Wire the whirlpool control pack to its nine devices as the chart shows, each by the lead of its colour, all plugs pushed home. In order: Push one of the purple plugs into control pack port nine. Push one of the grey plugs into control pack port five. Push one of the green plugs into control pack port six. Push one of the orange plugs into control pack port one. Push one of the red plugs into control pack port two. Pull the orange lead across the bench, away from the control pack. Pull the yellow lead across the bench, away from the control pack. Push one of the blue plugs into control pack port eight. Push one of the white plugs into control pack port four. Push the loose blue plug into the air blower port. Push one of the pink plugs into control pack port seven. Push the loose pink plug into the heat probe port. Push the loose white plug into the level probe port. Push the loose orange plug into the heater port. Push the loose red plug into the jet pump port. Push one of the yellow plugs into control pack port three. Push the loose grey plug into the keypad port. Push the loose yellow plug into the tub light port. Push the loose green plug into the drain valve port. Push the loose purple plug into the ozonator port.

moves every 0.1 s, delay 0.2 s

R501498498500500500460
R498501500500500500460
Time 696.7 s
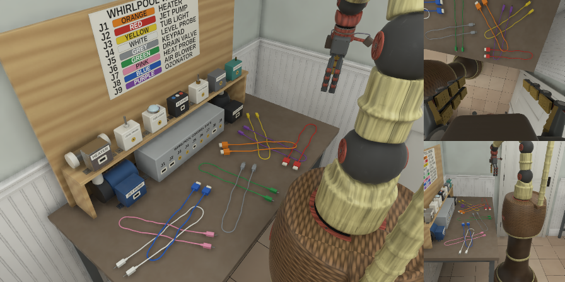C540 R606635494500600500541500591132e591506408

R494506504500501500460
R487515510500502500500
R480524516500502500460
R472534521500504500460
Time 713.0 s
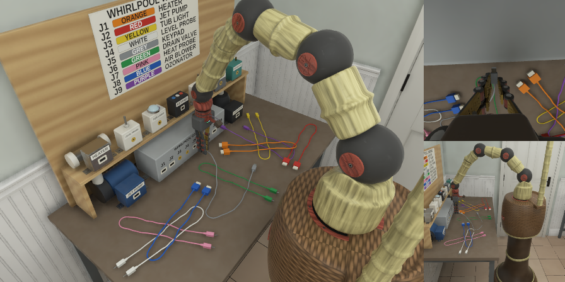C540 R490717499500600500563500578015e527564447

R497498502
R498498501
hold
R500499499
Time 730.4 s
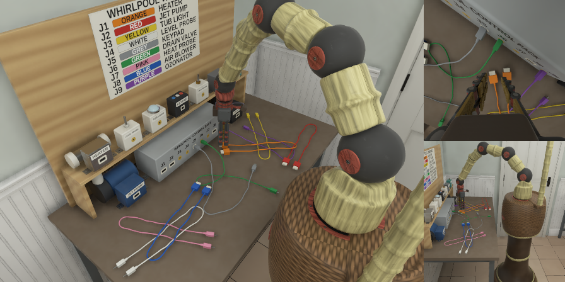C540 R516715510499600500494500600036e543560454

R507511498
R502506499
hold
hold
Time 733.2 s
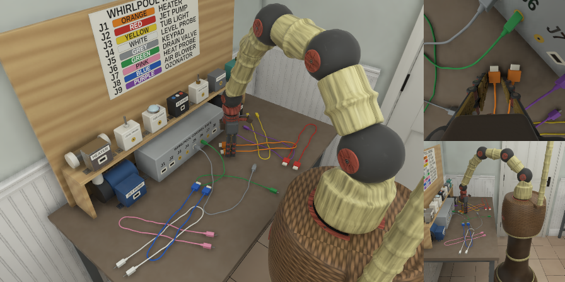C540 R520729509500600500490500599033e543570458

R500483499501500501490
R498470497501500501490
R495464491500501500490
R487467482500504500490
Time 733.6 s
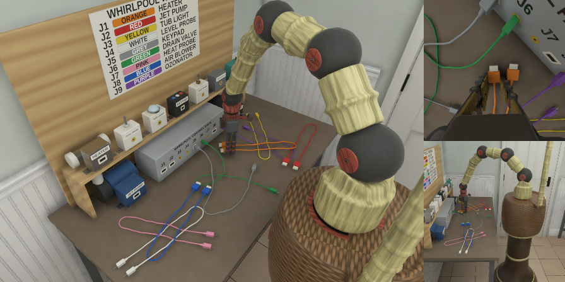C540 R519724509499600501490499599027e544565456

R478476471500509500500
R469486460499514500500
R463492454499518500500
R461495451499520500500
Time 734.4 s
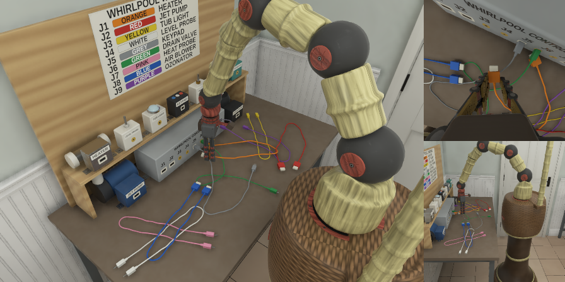C540 R495712480500600501532499595027e528552437

R462495455499519501500
R463495461499516500500
R464496470500512500500
R464500484500507501500
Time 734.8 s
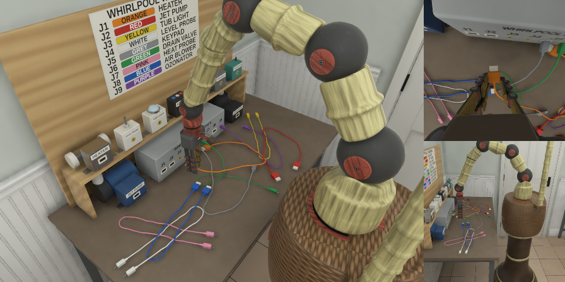C540 R479711462500600501556499583026e519550426

R467506496499503501500
R473514505
R480518508
R487517507
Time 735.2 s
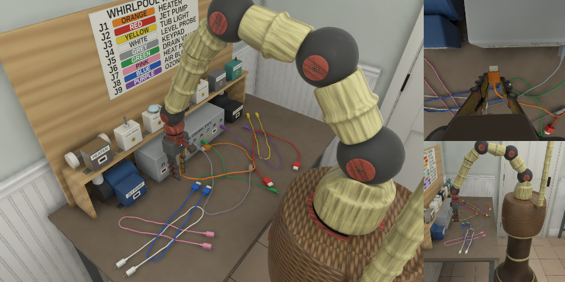C540 R465713459501600500561500579026e511556423

R492510506
R496504504
R497500502
R497498502
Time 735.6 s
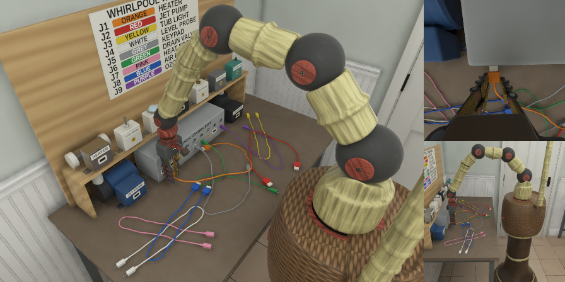C540 R461719462500600500561500579026e508562426

hold
hold
hold
R501498499
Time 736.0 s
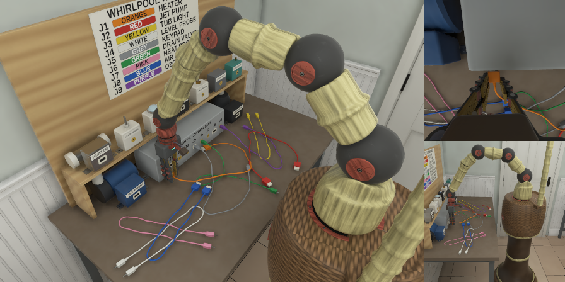C540 R460719462500600500561500579026e508562426

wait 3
R501498500500501500500
R500497500501502500500
R500497501501502499500
R499497501
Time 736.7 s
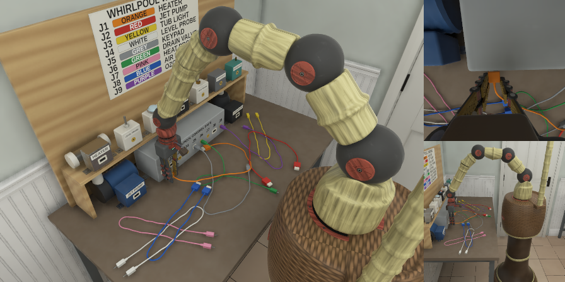C540 R460719463500600501562500578026e508562426

R498498502500501500500
R497498502
R497498502
R496497503
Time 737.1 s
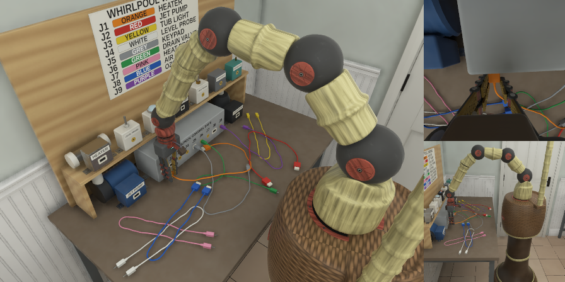C540 R459719464501600501563499577026e507563426

R496497503
R496497503
R495496504
R493496506
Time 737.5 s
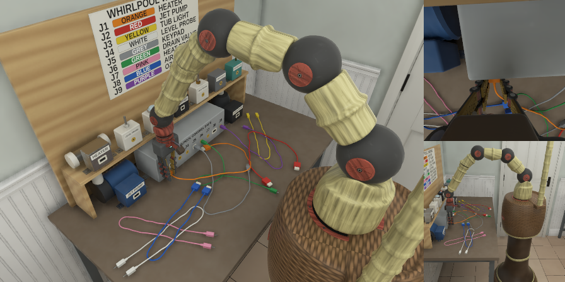C540 R457719464501600500563499577026e507564426

R491496507
R492496507
R490495508
hold
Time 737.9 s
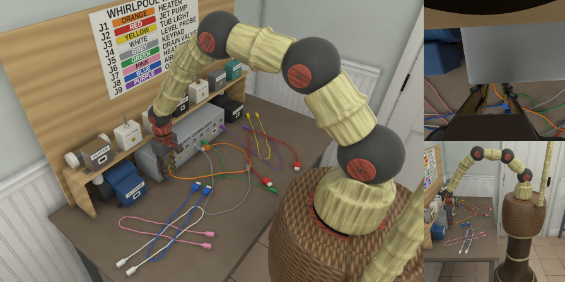C540 R457719465502600499563499577026e506566427

R492496507
R497497502
R500497500
R502498499
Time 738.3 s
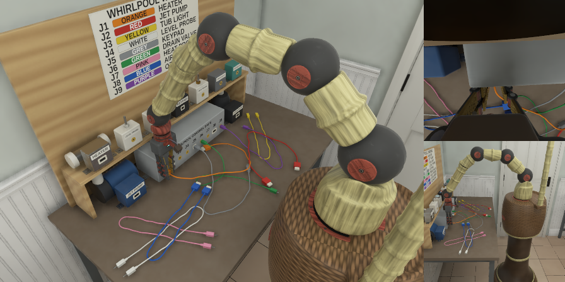C540 R456719466502600500563499577026e506566427

R503498498
hold
hold
R503498498500500500510
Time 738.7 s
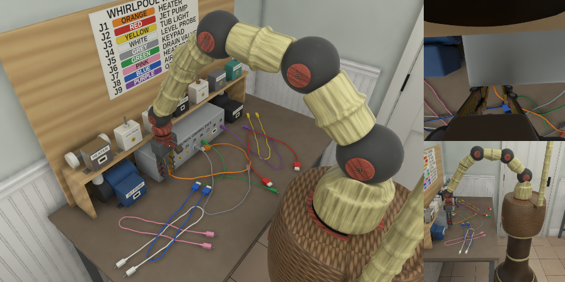C540 R456719466500600501563499577026e506565427

hold
hold
hold
hold
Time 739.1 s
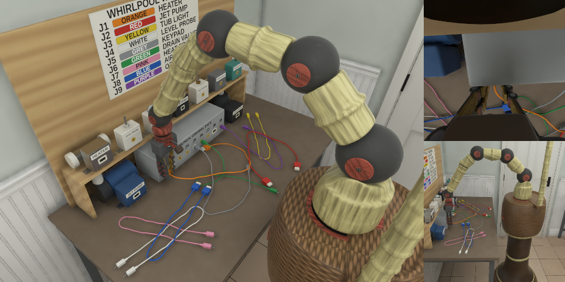C540 R456719465500600501563499577031e507564427

hold
R499495500
R499488500
R506483497
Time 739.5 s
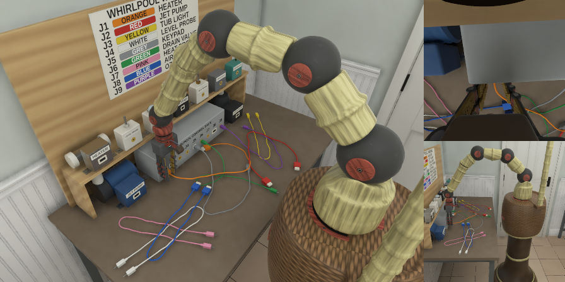C540 R456718466500600501563499577037e507564426

R520484492
R536489488500498500500
R549493486500495500500
R557497490500489500500
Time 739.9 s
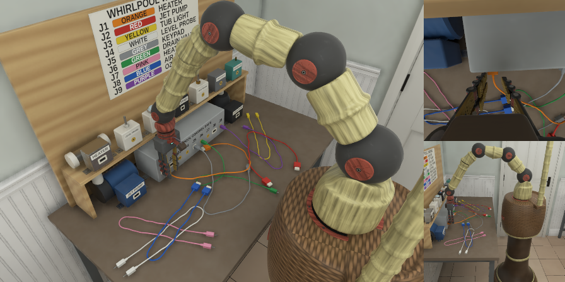C540 R463713463500600501563499578037e511557425

R561498498500483500500
R561499506500479499500
R560499511500476499500
R557499513500474499500
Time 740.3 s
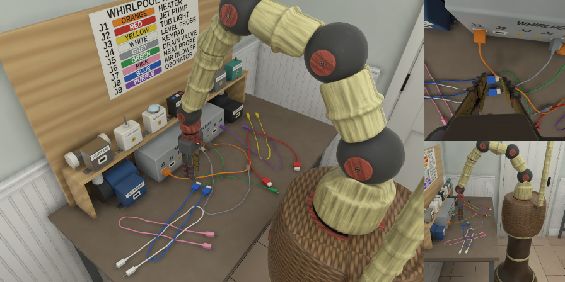C540 R487713461499600501544499590037e522549427

R556498514500472499500
R556498514500471499500
R555498515500470499500
R554498515500470499500
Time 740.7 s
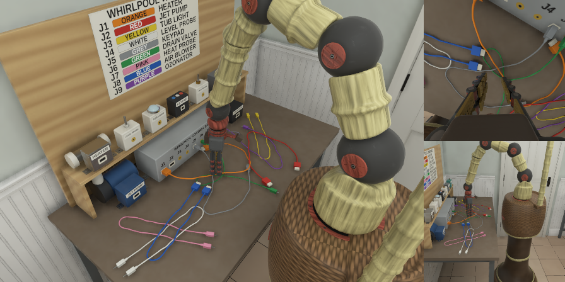C540 R510713467499600501507499600037e535546434

R554499515501469499500
R554498515501469499500
R554498514500469499500
R554498515500469499500
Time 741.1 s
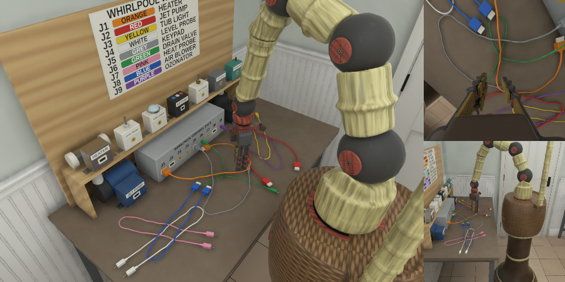C540 R535713474499600500459499591037e549544440

R554498515501470499500
R555498515501471499500
R556498515501472499500
R557498516500473499500
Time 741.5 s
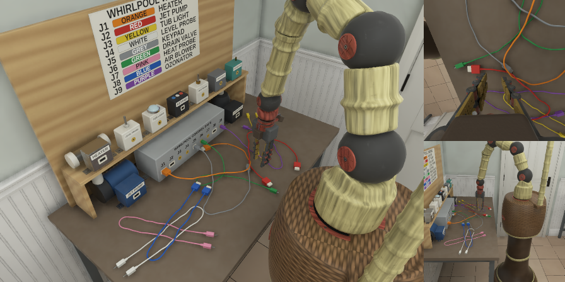C540 R555712479499600500428499570037e564544445

R557498516500475499500
R555499516501478499500
R550501514501481499500
R542504512501486498500
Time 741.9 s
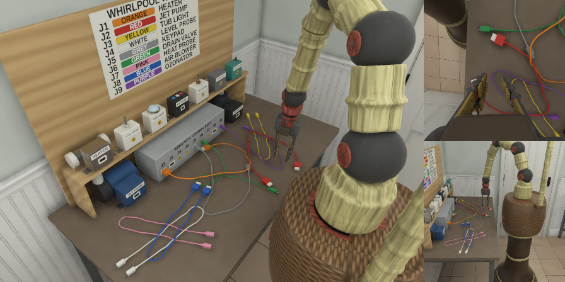C540 R578712485498600500408499540037e580545448

R533509509500491498500
R522513506500495499500
R510513503
R503509501
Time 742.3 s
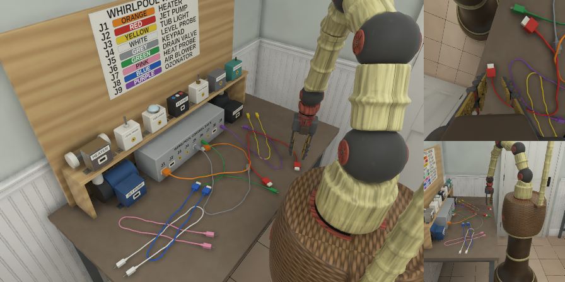C540 R592716489499600500403499526037e589549451

hold
hold
hold
hold
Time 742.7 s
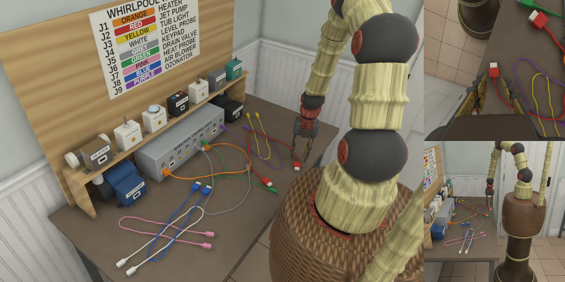C540 R592719490500600500403500526037e590551452

R500504498
R500511496
R500517496500499499500
R500518497
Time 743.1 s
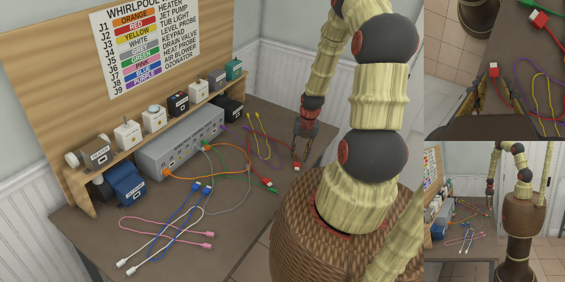C540 R592721489500600500403500526037e590553453

R500516498501500500500
R500512498
R501507498
R500503499
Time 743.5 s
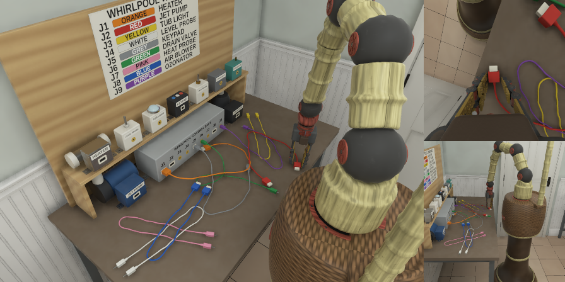C540 R592729489500600500403500525037e590559456

R500503499
hold
hold
R500503499500500500490
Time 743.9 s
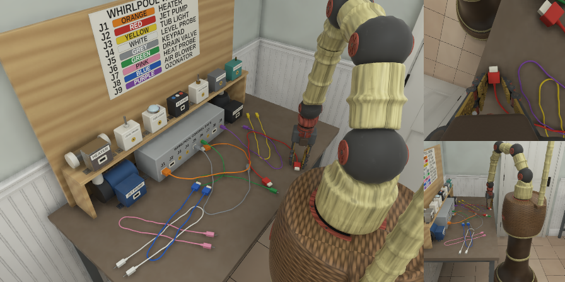C540 R592729489500600500403500525037e590559457

R501503499500500500490
R501503499500500500490
hold
hold
hold
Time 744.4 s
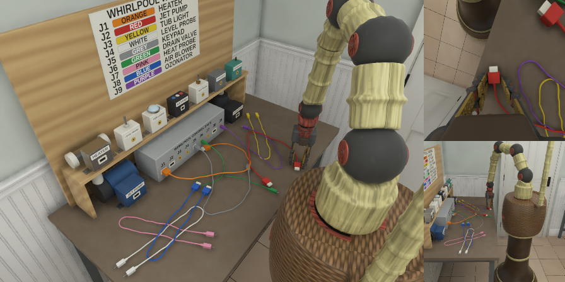C540 R592729489500600500403500525037e590559457

R501503498500500500467
hold
hold
hold
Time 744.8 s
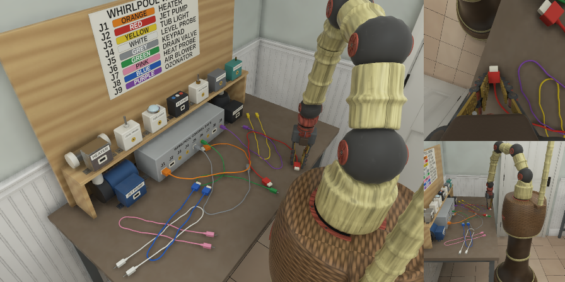C540 R592729489500600500403500525028e590559457

hold
hold
hold
hold
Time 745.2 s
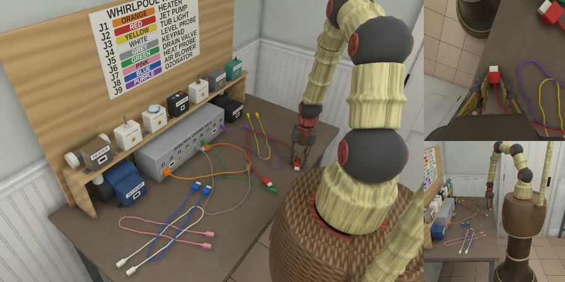C540 R592729489500600500403500525027e590559457

R500498497
R500489498501500500500
R499476498501501499500
R496465497
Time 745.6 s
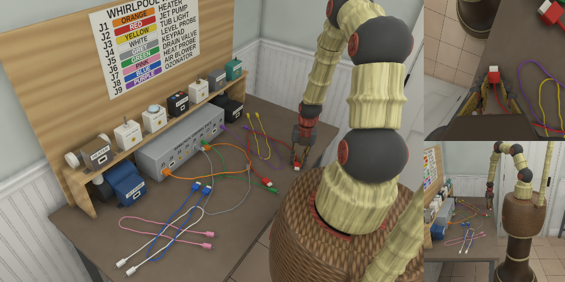C540 R592729489500600500403500525026e590558456

R487465495500504500500
R473473492500509501500
R459483490499516500500
R449491488499521500500
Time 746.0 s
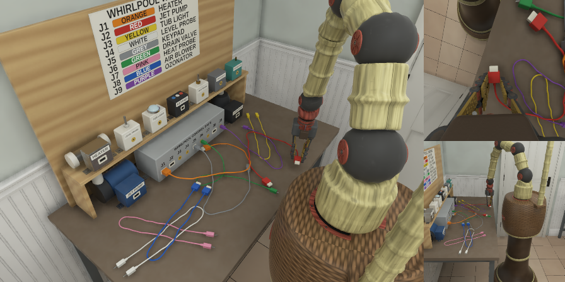C540 R589716488501600502404500529026e585547450

R444495488500525501500
R444497487500528501500
R446497486500530501500
R447496487500531502500
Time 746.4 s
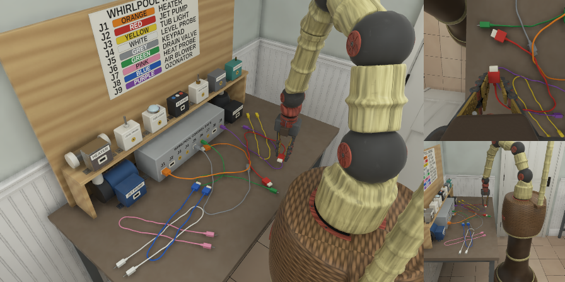C540 R567713484502600501418501557026e570545446

R447496487500531502500
R447496488500532501500
R447496488500533501500
R448496489500533501500
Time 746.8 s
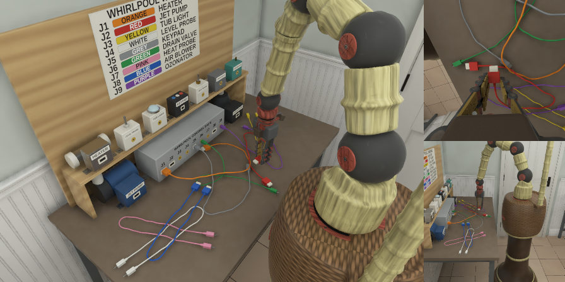C540 R545712479501600500450500586027e555545442

R448496488500533502500
R448497488500533502500
R447497487500532501500
R446496487500531501500
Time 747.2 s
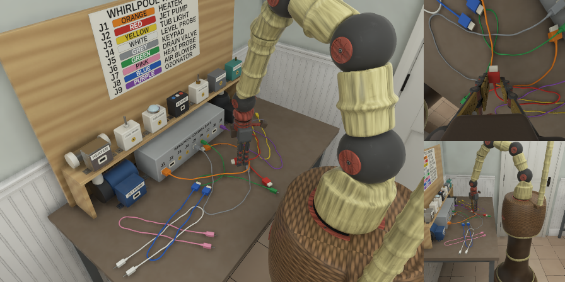C540 R521711475501600501500499600027e542546437

R444495488500529501500
R444496487500528501500
R444497488500525501500
R446497490500522502500
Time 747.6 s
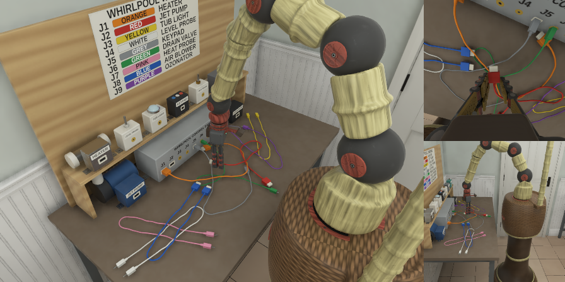C540 R498711470502600500541499591027e529548432

R451499493500516502500
R457503497500509501500
R465509503500504501500
R474516507
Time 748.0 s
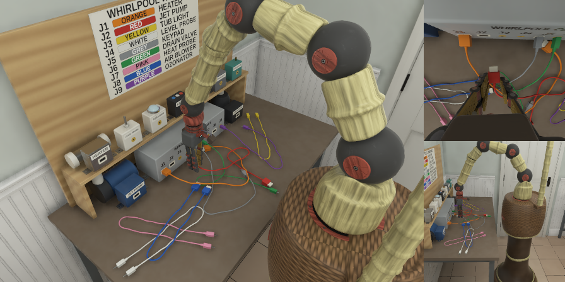C540 R480711468501600501561499580027e519553428

R483517508
R491514506
R495508504
R497502503
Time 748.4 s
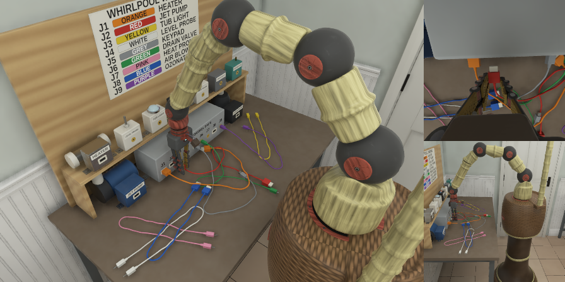C540 R469718471501600500562500578027e514561430

R497498502
R498498501
R498499500
hold
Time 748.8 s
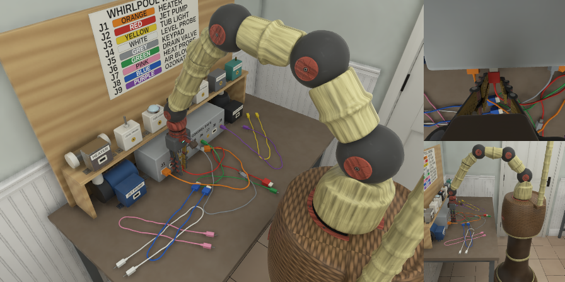C540 R468719472500600500562500578027e513563431

hold
hold
R500498500
R498498501500501500500
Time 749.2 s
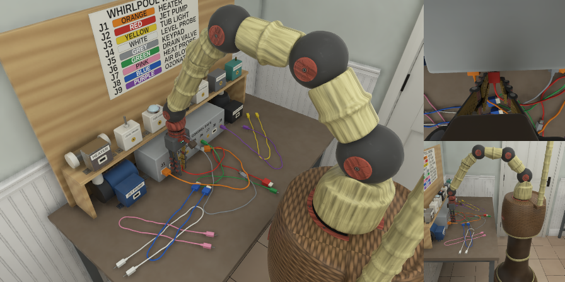C540 R467719472500600500562500578027e513563431

R496498501
R496498501
R497498501
R498498501
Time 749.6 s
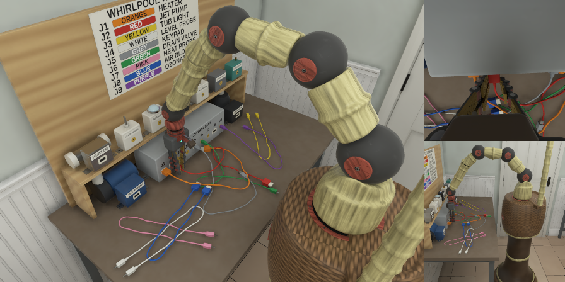C540 R466719473500600500563500578027e512564431

R498498502
R497498503501500500500
R495497503
R493497504
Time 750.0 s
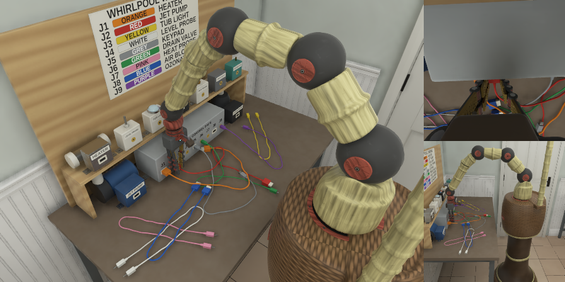C540 R465719474501600500563499578027e512565432

R492496506
R492496506
R491496507
R490496508
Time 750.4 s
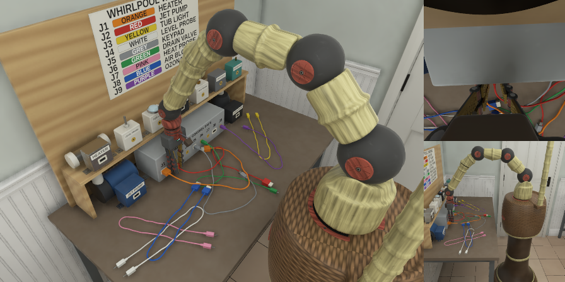C540 R464719475502600500563499578026e511566432

hold
hold
R496497503
R499498500
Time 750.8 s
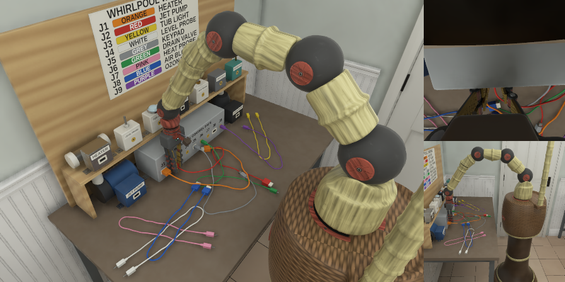C540 R463719475502600500563499578026e510567432

R501498499
R502498498
hold
hold
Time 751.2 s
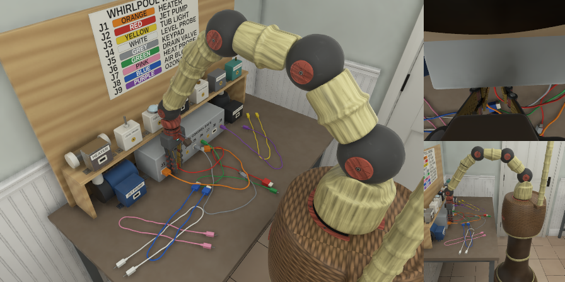C540 R463719475501600501563499578026e511566432

R502498498500500500510
hold
hold
hold
hold
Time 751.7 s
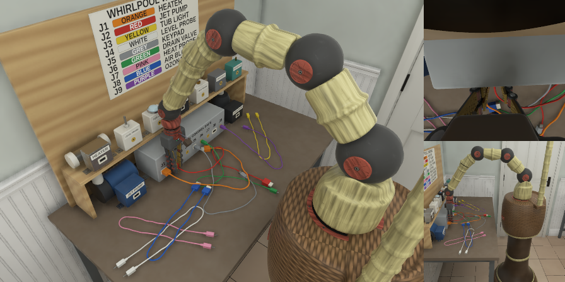C540 R463719475501600501563499578028e511565432

hold
hold
hold
R500494500
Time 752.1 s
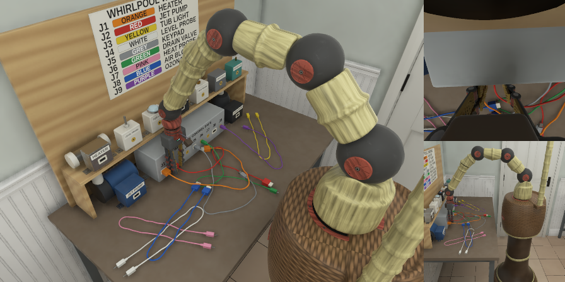C540 R463719475501600501563499578036e511565432

R501487500
R508482504
R521483511500501500500
R536489519500503500500
R549493528500505500500
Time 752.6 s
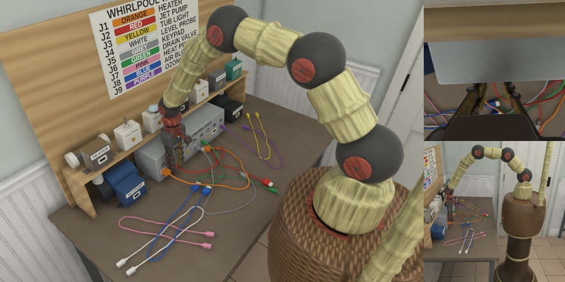C540 R467714477501600501563499578036e515561432

R557497533500507500500
R560498535500508500500
R560499534500508500500
R560498534500508500500
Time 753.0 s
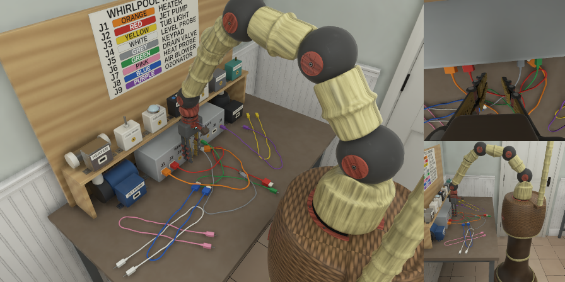C540 R485713488500600501569500573037e527558440

R557498533500508499500
R553500530500506499500
R543506524500504499500
R532513518501503499500
